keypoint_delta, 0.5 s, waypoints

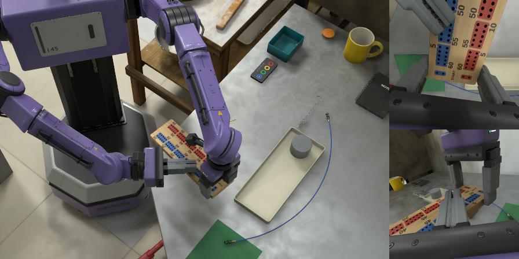R 4 1320 698, 100 0 4, 4 -1 -100, 1. L 73 1346 664, 0 100 0, 74 0 67, 80. Camera 1485, 1 85 52, 100 -1 0

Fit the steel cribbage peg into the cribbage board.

R494482507500499495500499504 L500499500492500494507500508
